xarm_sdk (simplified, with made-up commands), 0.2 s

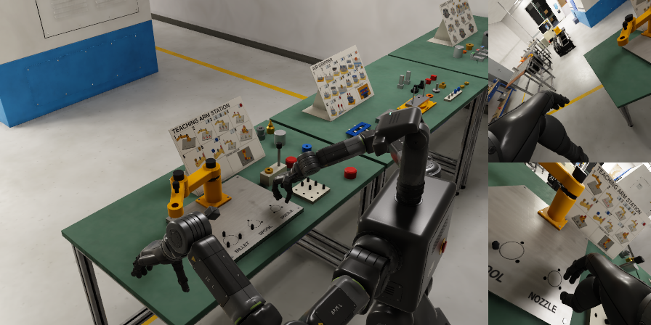R 533 -304 68, 0 0 -100, 99 -17 0, 22, tips 14 29 125, 24 65 126, 6 65 125, -10 40 66, -21 39 59. L 402 478 382, 0 0 -100, -100 1 0, 96, tips 15 12 123, 21 -106 124, 4 -106 125, -13 -107 122, -28 -104 102. Base. Camera -247 1076 1234, 48 -70 -53, -83 -55 -3
right.set_servo_cartesian([533.4, -303.8, 68.4, 179.9, 0.1, 80.3])
right.set_gripper_position(191)
right.move_thumb(14.4, 28.5, 124.6)
right.move_index(23.7, 65.2, 125.7)
right.move_middle(6.4, 65.0, 125.1)
right.move_ring(-9.8, 40.0, 65.8)
right.move_little(-21.5, 38.8, 59.1)
left.set_servo_cartesian([401.7, 478.3, 382.5, -179.9, 0.1, -90.4])
left.set_gripper_position(850)
left.move_thumb(15.0, 12.0, 123.1)
left.move_index(21.1, -105.7, 124.2)
left.move_middle(4.0, -106.2, 125.3)
left.move_ring(-12.6, -106.9, 121.5)
left.move_little(-28.1, -104.4, 102.2)
base.move(0.0, 0.0, 0.0)

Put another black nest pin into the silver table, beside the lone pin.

right.set_servo_cartesian([523.3, -359.6, 67.8, 179.9, 0.1, 80.2])
right.move_thumb(14.5, 28.8, 124.1)
right.move_index(24.2, 65.1, 125.3)
right.move_middle(6.4, 65.1, 125.1)
right.move_ring(-9.8, 40.0, 66.0)
right.move_little(-21.4, 38.7, 59.8)
left.set_servo_cartesian([401.6, 477.9, 382.7, -179.9, 0.1, -90.4])
base.move(0.1, 0.0, 0.0)
